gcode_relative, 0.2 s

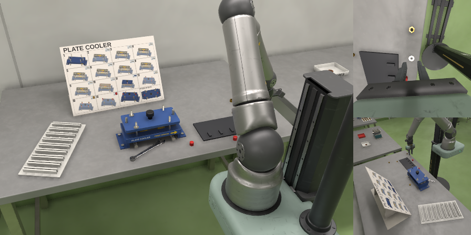R -199 -365 50, 0 1 -100, -17 98 0, 28. Camera 461 558 856, -27 -77 -57, -95 32 2

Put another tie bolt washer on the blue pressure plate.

G91 G1 X-0.8 Y0.6 Z-2.7
